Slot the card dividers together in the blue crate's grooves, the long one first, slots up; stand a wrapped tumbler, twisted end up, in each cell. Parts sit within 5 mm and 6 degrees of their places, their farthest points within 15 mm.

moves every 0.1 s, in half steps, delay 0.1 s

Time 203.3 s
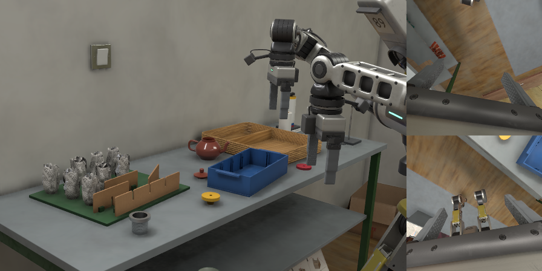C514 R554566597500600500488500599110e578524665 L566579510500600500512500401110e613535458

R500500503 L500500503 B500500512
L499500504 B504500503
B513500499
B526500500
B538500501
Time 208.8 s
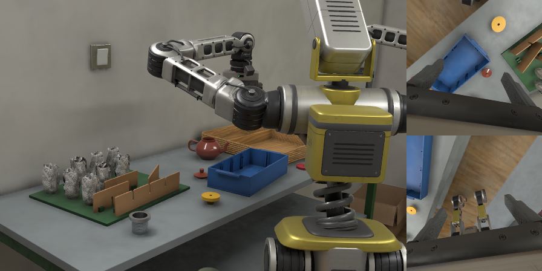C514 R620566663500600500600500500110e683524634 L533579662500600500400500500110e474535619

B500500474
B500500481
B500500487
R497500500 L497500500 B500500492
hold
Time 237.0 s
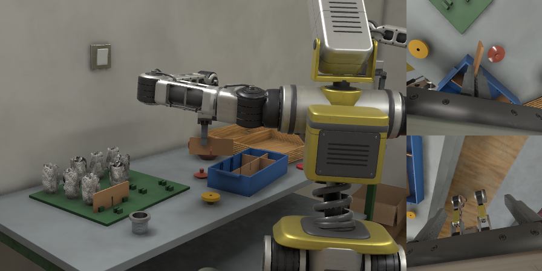C514 R627566661500600500600500492110e688524625 L508613680500600500506500600003e467555617

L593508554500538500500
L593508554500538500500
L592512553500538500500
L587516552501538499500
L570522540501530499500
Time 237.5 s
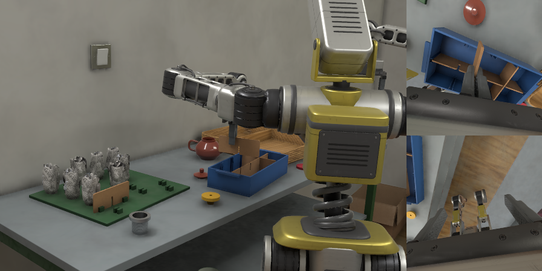C514 R627566661500600500600500492110e688524625 L533615694500600499541501591003e483554639

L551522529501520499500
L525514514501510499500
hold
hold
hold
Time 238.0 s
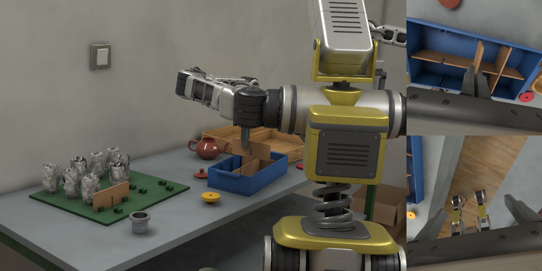C514 R627566661500600500600500492110e688524625 L542619699501600500552500585003e493556646

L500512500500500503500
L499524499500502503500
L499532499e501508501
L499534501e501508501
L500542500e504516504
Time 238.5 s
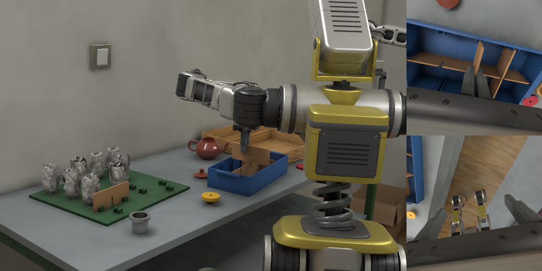C514 R627566661500600500600500492110e689524625 L542624699500600500553500585003e494558647

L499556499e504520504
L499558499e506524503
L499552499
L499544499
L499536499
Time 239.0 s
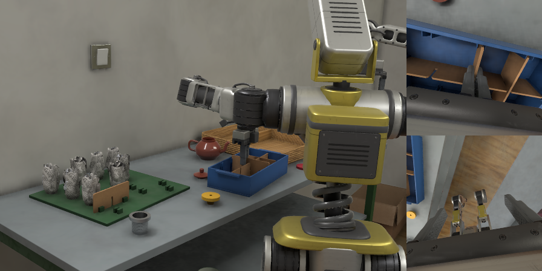C514 R627566660500600500600500492110e688524625 L542636699500600500553500585003e495562648

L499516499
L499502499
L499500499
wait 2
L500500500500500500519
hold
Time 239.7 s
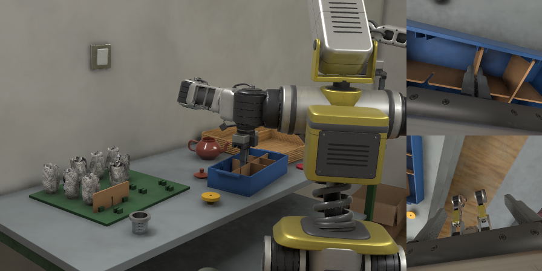C514 R627566661500600500600500492110e688525625 L542639699500600500553500585003e495564648

hold
hold
L500500500
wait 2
L500476500
L500450500
L497420497
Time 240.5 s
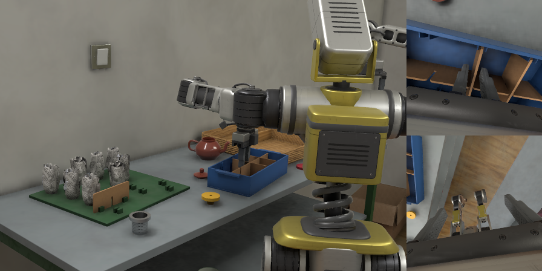C514 R627566661500600500600500492110e688525625 L542635699500600500553500585022e495563648

L487408490499504501500
L463420474500516500500
L440444456500528500500
L424470443500536500500
L420488439499538501500
